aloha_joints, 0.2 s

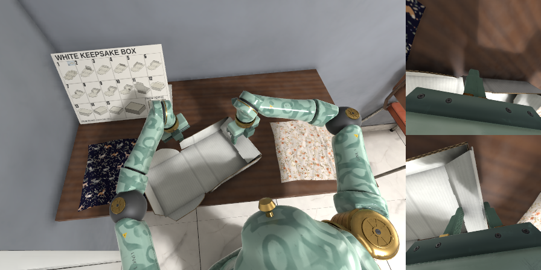R joints 110 44 -86 102 -127 116 15, 559 -206 53, -1 0 -100, 8 -100 0, 45. L joints 105 3 -75 50 -130 108 15, 675 3 45, 1 -20 -98, 7 -98 20, 0. Torso joints 140. Base. Camera 270 90 764, 45 -21 -87, -46 -89 -2
[1.828, 0.047, -1.317, 0.866, -2.269, 1.889, 0.264, 0.00, 1.919, 0.759, -1.500, 1.775, -2.212, 2.019, 0.269, 0.41, 0.140, 0.000, 0.000, 0.000]

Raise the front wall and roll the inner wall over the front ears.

[1.792, 0.049, -1.306, 0.876, -2.292, 1.866, 0.276, 0.00, 1.917, 0.759, -1.504, 1.773, -2.215, 2.019, 0.269, 0.41, 0.139, 0.000, 0.000, 0.000]
